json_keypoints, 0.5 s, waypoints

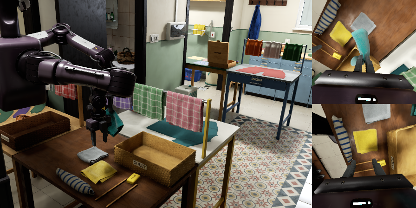R 320 -201 212, 0 1 -100, 100 1 0, 50. L 486 -59 294, 0 0 -100, 70 71 0, 9. Base. Camera -319 -1223 839, 66 67 -34, 72 -69 3
{"right": {"points": [320.0, -202.3, 331.7, 285.1, -201.7, 211.6, 355.4, -201.1, 211.7]}, "left": {"points": [486.1, -58.3, 414.0, 496.5, -48.4, 294.0, 476.1, -69.1, 294.0]}, "base": [0.0, 0.0, 0.000]}

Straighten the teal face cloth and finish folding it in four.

{"right": {"points": [319.4, -198.3, 332.6, 284.6, -198.0, 212.6, 354.9, -197.4, 212.7]}, "left": {"points": [485.3, -53.8, 415.1, 495.0, -45.1, 295.1, 476.3, -63.9, 295.2]}, "base": [4.4, -27.2, 0.013]}
